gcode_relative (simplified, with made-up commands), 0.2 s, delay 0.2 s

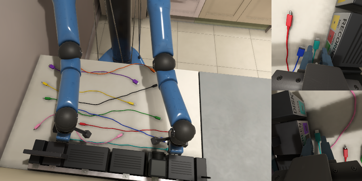R 737 -111 55, 15 -28 -95, -99 -4 -14, 23. L 732 361 51, 13 2 -99, 99 1 13, 23. Base. Camera 848 189 888, -41 -1 -91, -11 99 3

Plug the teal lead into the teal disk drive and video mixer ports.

T1 G91 G1 X0.5 Y0.6 Z-3.2 A0.0 B0.0 C-0.5 S22.9
T2 G91 G1 X0.2 Y-0.5 Z-2.8
